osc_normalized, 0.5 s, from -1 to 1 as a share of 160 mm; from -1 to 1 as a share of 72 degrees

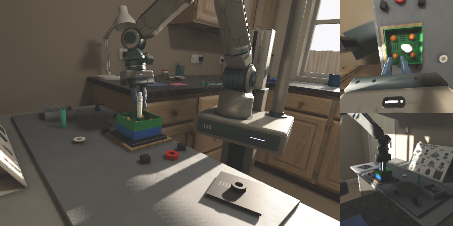R 409 -230 118, 6 21 -98, 97 -25 0, 22. Camera 965 258 295, -81 -53 -26, -56 83 7

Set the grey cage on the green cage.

[0.196, -0.721, 0.062, 0.058, -0.031, -0.311, 0.57]
